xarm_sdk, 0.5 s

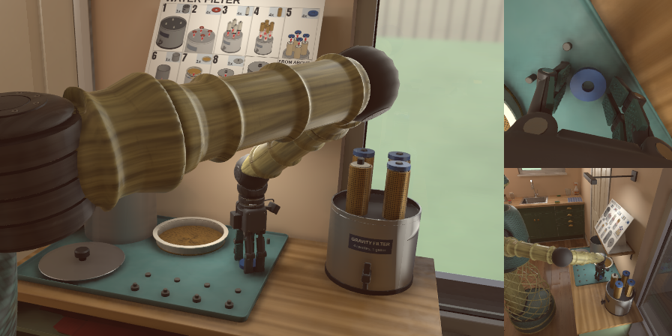R 817 -179 24, -1 0 -100, -76 -66 0, 61. Base. Camera -293 -593 631, 89 33 -30, 36 -93 3
arm.set_servo_cartesian([817.0, -179.4, 23.7, 179.8, 0.3, -49.1])
arm.set_gripper_position(463)
base.move(0.0, 0.0, 0.0)

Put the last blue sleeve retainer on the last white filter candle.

arm.set_servo_cartesian([817.3, -179.8, 24.6, 179.8, 0.2, -49.1])
arm.set_gripper_position(289)
